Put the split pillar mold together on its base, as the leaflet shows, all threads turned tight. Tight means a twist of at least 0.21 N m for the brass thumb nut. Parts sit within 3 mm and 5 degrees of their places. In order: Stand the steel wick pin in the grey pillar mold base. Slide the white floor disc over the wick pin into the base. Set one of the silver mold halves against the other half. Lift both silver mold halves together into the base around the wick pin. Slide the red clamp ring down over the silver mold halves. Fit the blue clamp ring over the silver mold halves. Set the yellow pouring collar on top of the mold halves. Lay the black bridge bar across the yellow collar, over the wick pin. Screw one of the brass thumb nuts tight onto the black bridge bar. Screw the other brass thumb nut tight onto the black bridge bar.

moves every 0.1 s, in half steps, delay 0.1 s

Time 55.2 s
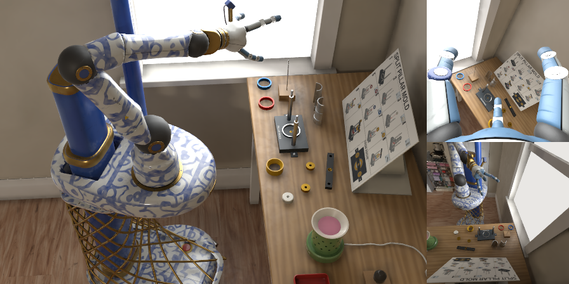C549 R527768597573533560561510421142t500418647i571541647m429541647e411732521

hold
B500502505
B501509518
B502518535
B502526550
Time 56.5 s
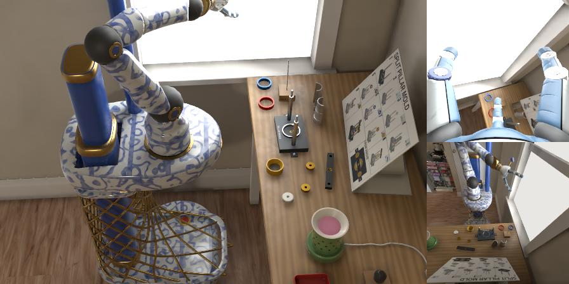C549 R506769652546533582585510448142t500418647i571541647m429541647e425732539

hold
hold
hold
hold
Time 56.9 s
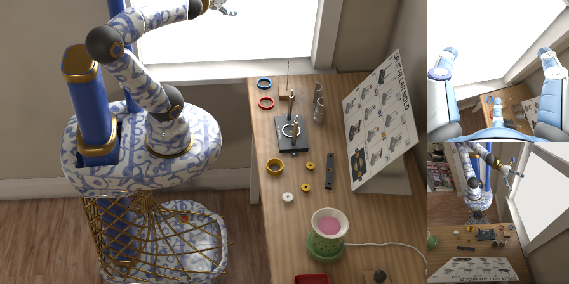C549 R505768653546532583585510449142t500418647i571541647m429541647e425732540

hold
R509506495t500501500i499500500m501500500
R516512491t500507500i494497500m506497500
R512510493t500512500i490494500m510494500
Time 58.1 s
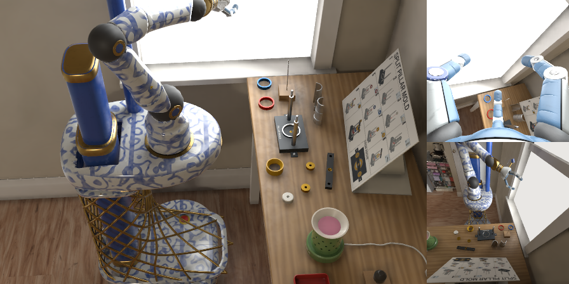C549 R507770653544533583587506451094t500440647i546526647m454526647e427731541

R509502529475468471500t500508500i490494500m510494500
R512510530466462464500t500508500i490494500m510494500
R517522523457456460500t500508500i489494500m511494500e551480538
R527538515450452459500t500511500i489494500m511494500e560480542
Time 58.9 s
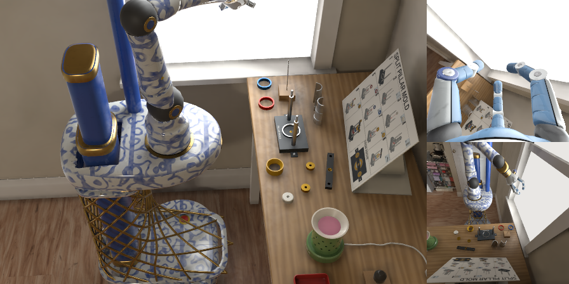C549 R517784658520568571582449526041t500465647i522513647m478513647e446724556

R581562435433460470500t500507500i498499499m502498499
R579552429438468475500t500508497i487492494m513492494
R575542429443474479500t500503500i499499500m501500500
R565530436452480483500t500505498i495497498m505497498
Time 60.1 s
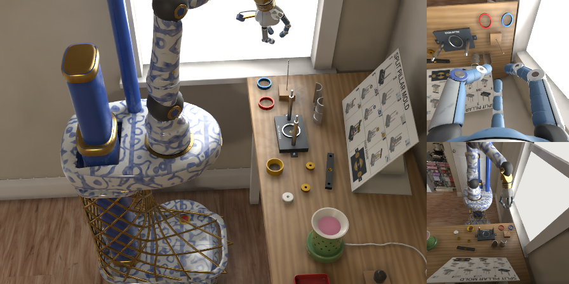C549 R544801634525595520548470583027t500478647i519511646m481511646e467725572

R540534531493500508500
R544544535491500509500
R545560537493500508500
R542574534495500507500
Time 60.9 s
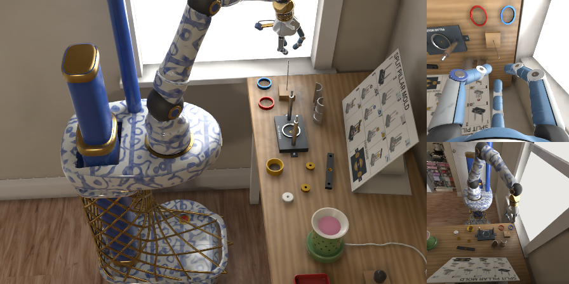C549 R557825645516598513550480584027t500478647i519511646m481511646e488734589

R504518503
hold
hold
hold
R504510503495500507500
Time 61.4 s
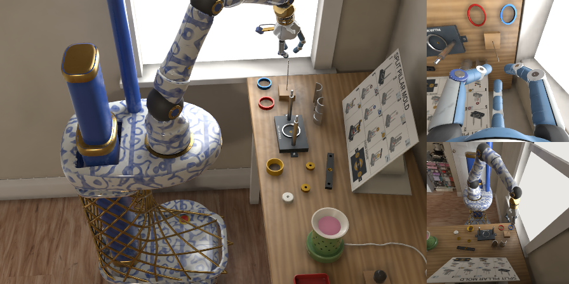C549 R558827646516598513550481584027t500478647i519511646m481511646e489735590

R507522508489500513500
R511536512484500520500
R511546512482500521500
R509562509488500516500
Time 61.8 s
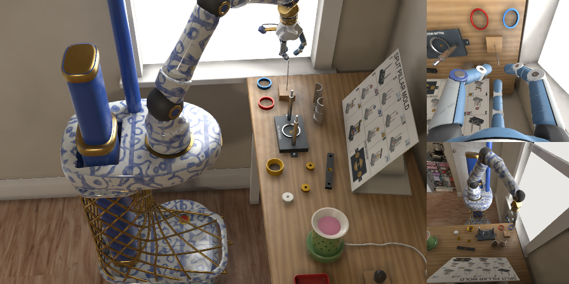C549 R559833647505600504552494585027t500478647i519511646m481511646e498743597

R504574503495500507500
R501574497
R501570497
R502562499
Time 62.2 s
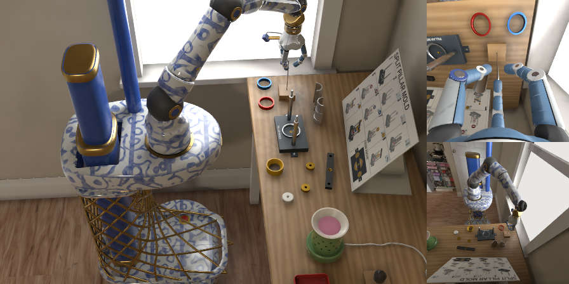C549 R560846647500600500552500586027t500478647i519511646m481511646e503749601

R501550497t500503500i499500501m501500501
R499536498t500505500i497499501m503499501
R499524498t500505500i496498500m504498500
R500512500t500504500i495497500m505497500
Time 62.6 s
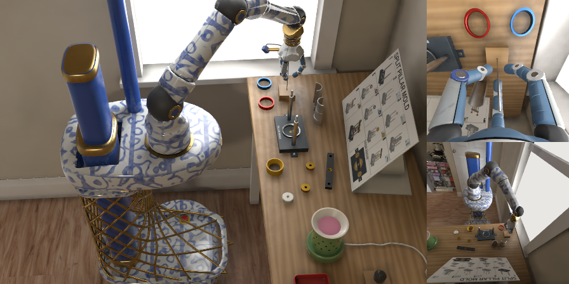C549 R560857647500600500552500586025t500481647i518511647m482511647e506753603

Rt500503499i496498498m504498498
Rt500508496i490494495m510494495
Rt500501499i498499499m502499499
Rt500504499i495497498m505497498
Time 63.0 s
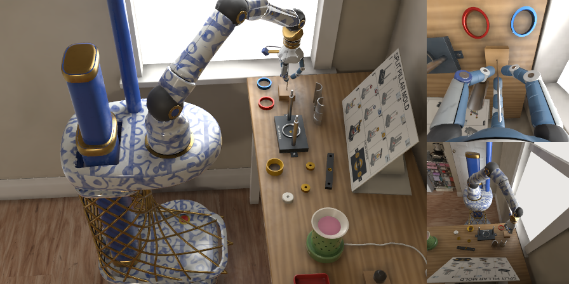C549 R560859647500600500552500586011t500487645i512507645m488507645e507753603

Rt500500502i501501503m499501503
Ri500500502m500500502
Rt500502501i500500502m500500502
Rt500504501i497498501m503498501
Ri496498500m504498500
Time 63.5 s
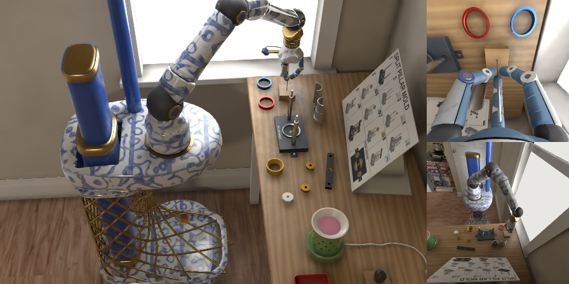C549 R560859647500600500552500586006t500490646i510506646m490506646e507753603

Rt500505500i496497500m504497500
Ri495497500m505497500
Rt500503498i495497497m504497497
Rt500506496i491495494m509495494
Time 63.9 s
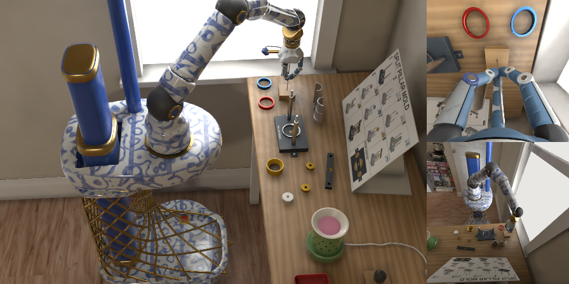C549 R560859647500600500552500586000t500493647i508504648m493504648e507753603

Rt500508494i488494491m512494491
Rt500508495i489494493m511495493
hold
Rt500507497
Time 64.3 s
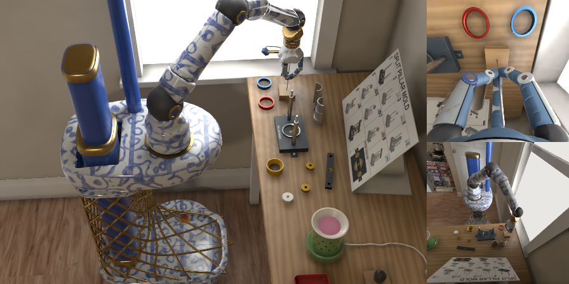C549 R560859647500600500552500586000t500494646i507503646m493503646e507753603

hold
R500498500
R500488500
R500474500501500497500
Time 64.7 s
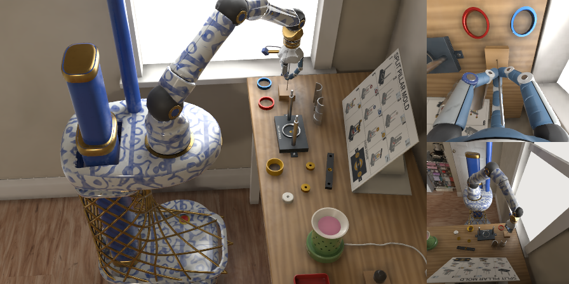C549 R560859647500600500552500586000t500494646i507503646m493503646e507753603

R500458500
R500446500503500496500
R500436500503500496500
R499424498503500496500
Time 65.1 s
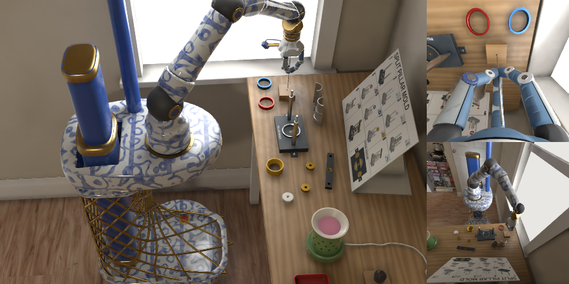C549 R560849647503600502552497586000t500494646i507503646m493503646e504749601

R499412498504500495500
R499404498506500494500
R499398489505500493500i489496493m511496494
R501400477506500490500
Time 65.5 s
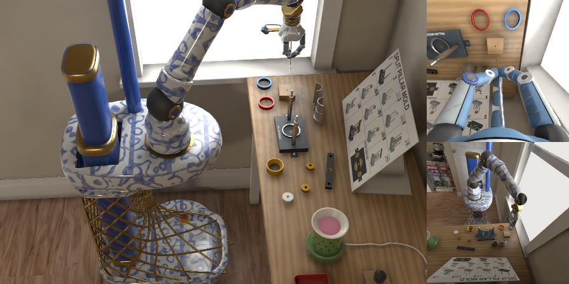C549 R560830647507600505551492585000t500494646i507503646m493503646e498742596

R502414453507500484500
R502430428508498482500
R501450410507498480500
R503466402506498483500
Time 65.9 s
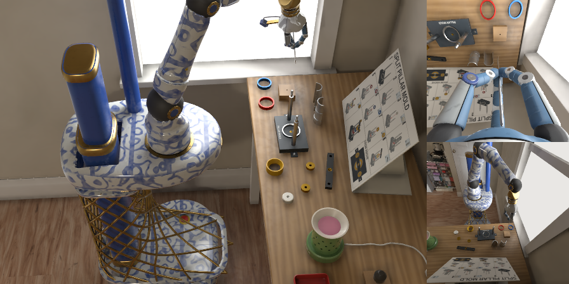C549 R561813636518598511549481585000t500495646i507504646m494504646e487732585

R503476398501498490500
R505480397496498500500
R508484402491498509500
R508490407486498517500
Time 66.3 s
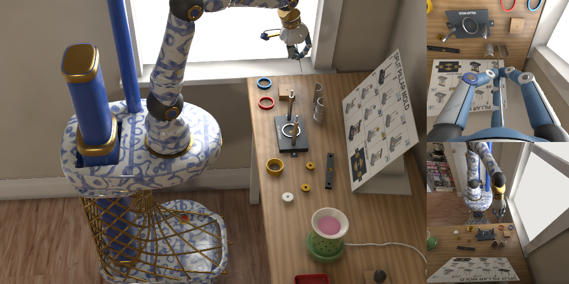C549 R562808614523597512547478586000t500495646i507504646m494504646e477727574

R507500418487498521500
R505510435488498523500
R504518454488498520500
R503524473491498516500
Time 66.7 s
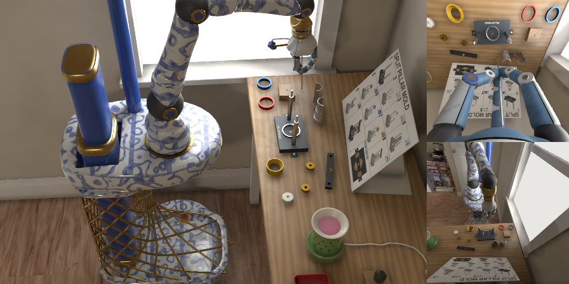C549 R563809598509600504547492588000t500495646i507504646m494504646e481727572

R502524487493500513500
R502522495496500509500
hold
R500504500
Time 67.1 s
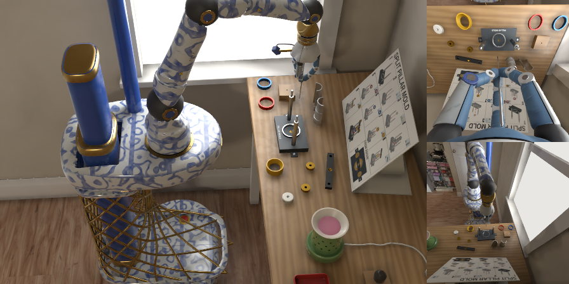C549 R563814595501600500547500588000t500495646i507504646m494504646e487730573

hold
Ri488495493m512496493
R498502501
R496516502
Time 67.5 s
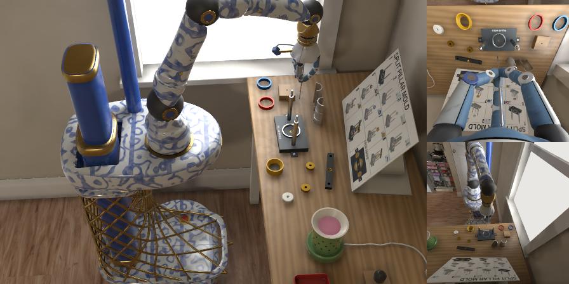C549 R563814595501600500547500588000t500495646i507504646m494504646e487730574

R494534501
R491554500503500501500
R489566501
R488576502502500499500
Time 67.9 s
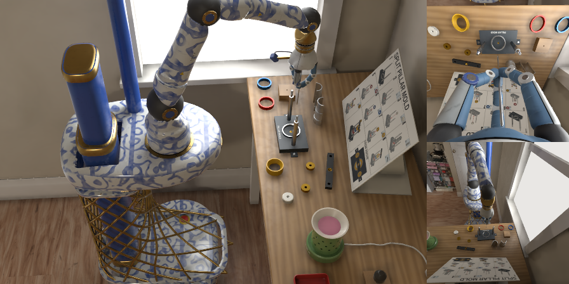C549 R562823595500600501547499588000t500495646i507504646m494504646e488730574

R489582501502500499500
R491586500e525516516
R496584500502500499500
R498574501
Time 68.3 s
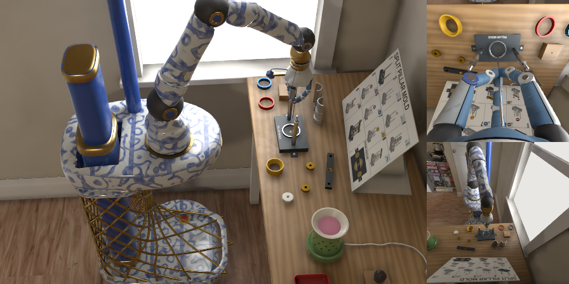C549 R560840596500600502547499588000t500495646i507504646m494504646e493733576

R500562500
R500546500
R500530500
R499514498
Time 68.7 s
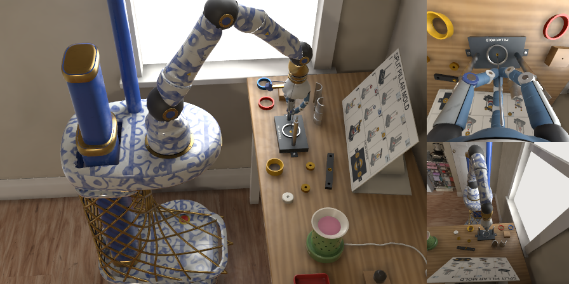C549 R560853596501600502547498588000t500495646i507504646m494504646e500737579

hold
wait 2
R500500500
R501502502
hold
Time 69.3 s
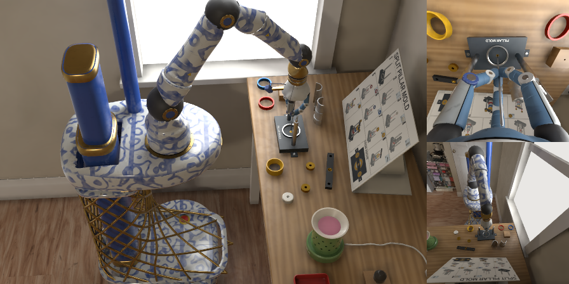C549 R560854596501600502547498588000t500495646i507504646m494504646e500738579

R503502501
R502504499
R500504500
R500504500
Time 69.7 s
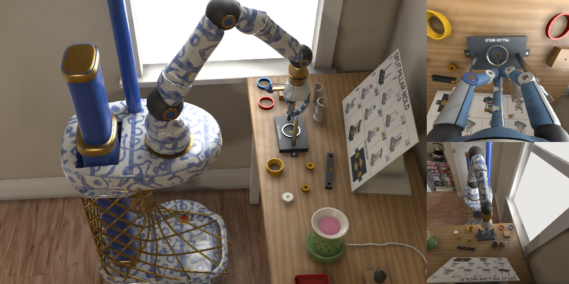C549 R560855596501600502547498588000t500495646i507504646m494504646e500738579

R500504500
R500504500
hold
R500502500
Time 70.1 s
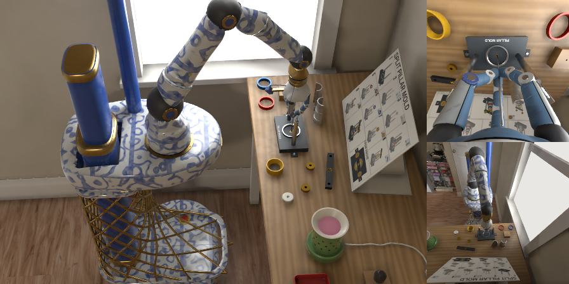C549 R560855596501600502547498588000t500495646i507504646m494504646e501738579

R500504500t500505497i488496494
R500506500
R499508498
R499510498i487495493
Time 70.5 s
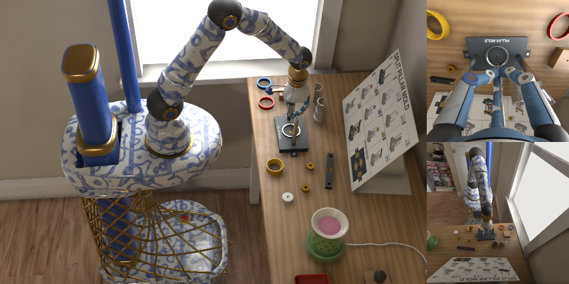C549 R560856596501600502547498588000t500494646i507505646m494504646e501739579

R500510500
R500512500
R500512500
R500508500
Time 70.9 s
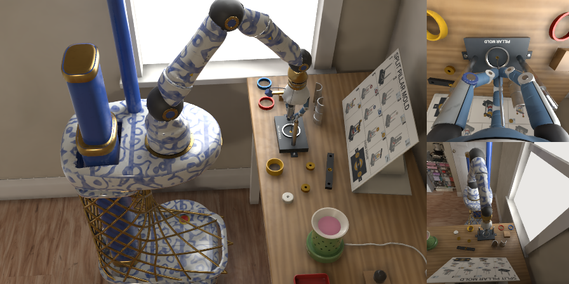C549 R560859596501600502547498588000t500494646i507505646m494504646e503740579

hold
R500500500
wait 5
R500498500t500503499i492496496m508497496
Rt500501500i498499499m502499499
R500498500t500499500i501500500m499500500
Ri501501500m499501500
Rt500498499i501501499m499501499
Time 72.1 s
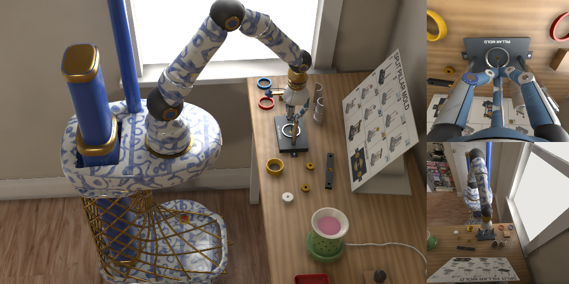C549 R560859596501600502547498588000t500493647i508505647m493504647e503740580

Rt500497499i502502499m498501499
Rt500492500i506504500m494504500
R500498500t500496501i502501501m498501501
R500484500t500493501i506503501m494503501
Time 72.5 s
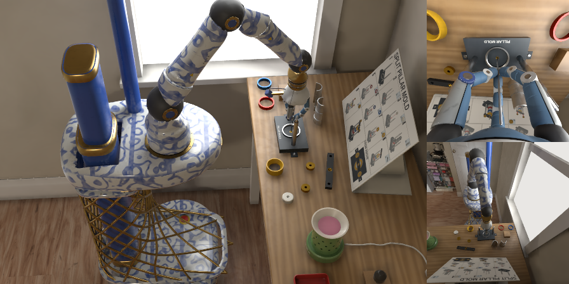C549 R560859596501600502547498588010t500488646i512508646m489507646e503740579

R500464500501500497500t500490500i509504500m491505500
R497442499500500496500t500485500i513507500m487507500
R497424499502500495500t500483500i515509500m484509500
R499404498502502495500t500487500
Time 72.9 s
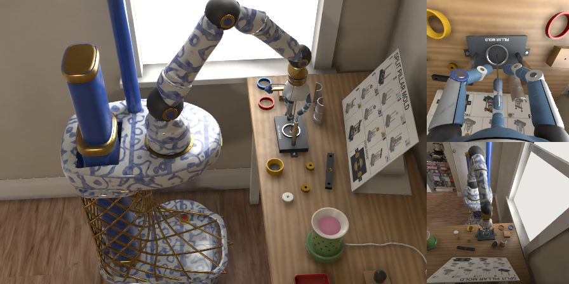C549 R560852596503600502547497588028t500478646i519511647m481511646e498737578

R499390494501502493500i507504500
R494400469499502489500t500497500
R490420437498506483500
R487460407498510480500
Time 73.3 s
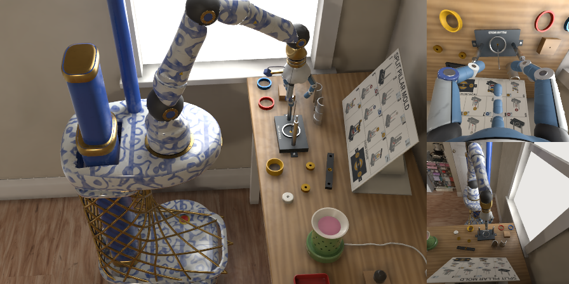C549 R559829592511599502548493587054t500465646i530518647m470518647e481728571

R483498391498510480500
R484520383498510483500
R483528382498512488500
R484530383498512492500
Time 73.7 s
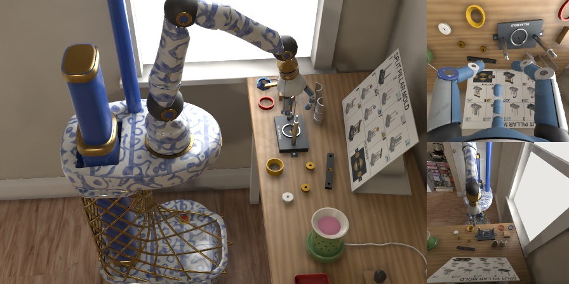C549 R557828572523597501552487584055t500465646i531518647m469518647e473725566

R484530383495512496500
R484534383494512501500
R485538390493510504500
R489554401496510505500
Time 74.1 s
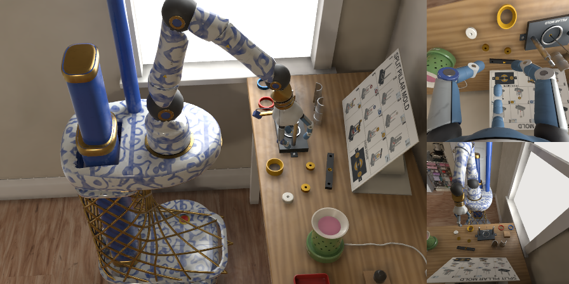C549 R553835544526597496560487579055t500465646i531518647m469518647e475726561

R489570414496510505500
R492578440
R495576466496504502500
R497562486
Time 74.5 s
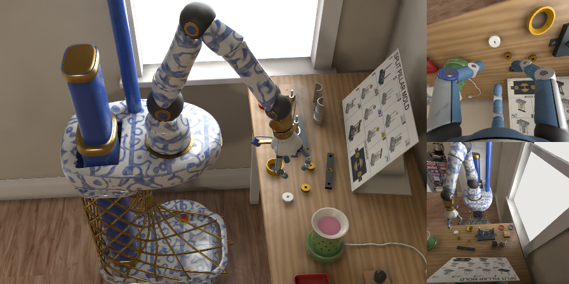C549 R551848529523597493564490576055t500465646i531518647m469518647e485729557

R500546496
R500526500
hold
R499500503
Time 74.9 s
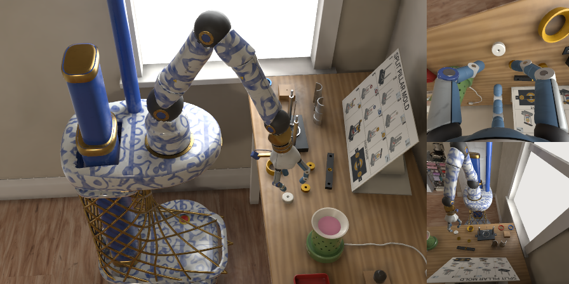C549 R551859527522597492565492576055t500465646i531518647m469518647e493733554

hold
R500500500
R502508499503500505500
R504518498505500513500
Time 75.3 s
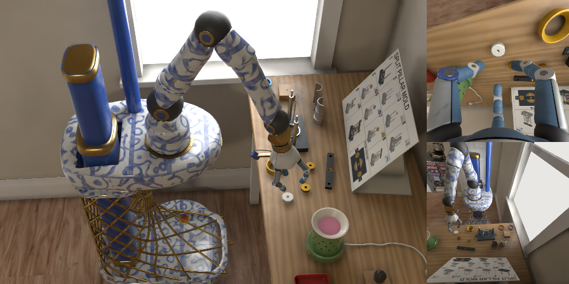C549 R551859527522597492565492576055t500465646i531518647m469518647e494733554

R504532498507500521500
R504542498510500526500
R503552496509500525500e564544492
R503558496508500518500e560546489
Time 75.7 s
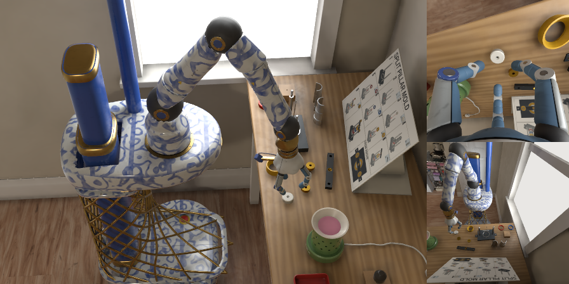C549 R551866527507600498566498575055t500465646i531518647m469518647e506741553

R502554499
R500544500501500502500t500501500i498499500m502499500
R500534500t500505500i495497500m504497500
R500524500
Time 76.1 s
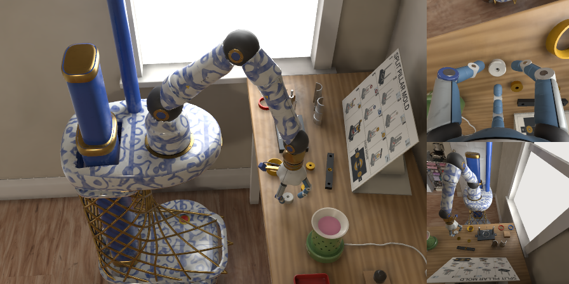C549 R551876526500600500566500575054t500465646i530518647m470518647e512746551

R500512500t500504500m504498500
Rt500504499i494496498m506497498
R500500500t500501500i499499500m501500500
R500500500
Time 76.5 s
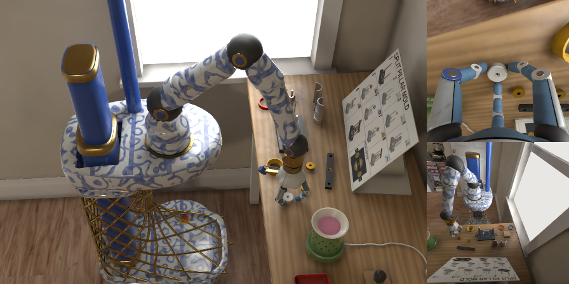C549 R551879526501600500566500575043t500470646i525515647m475514646e514748550

Rt500500501i500500501m500500501
Rt500504500i496498500m504498500
hold
Rt500505500i495497500m504498500
Rt500505500i496497500m504498500
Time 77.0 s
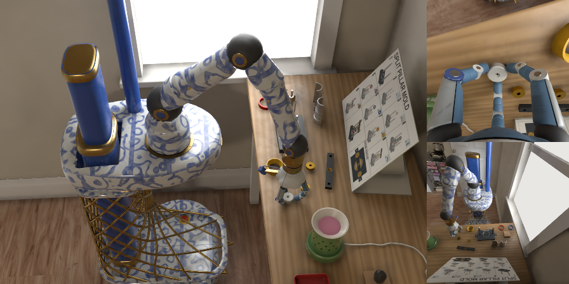C549 R551880526501600500566500575036t500473646i522513647m478513646e514748550

Rt500501500i498499500m501499500
Rt500504498i493496497m506496497
Rt500508496i488493494m511493494
Rt500511495i486492492m514492493
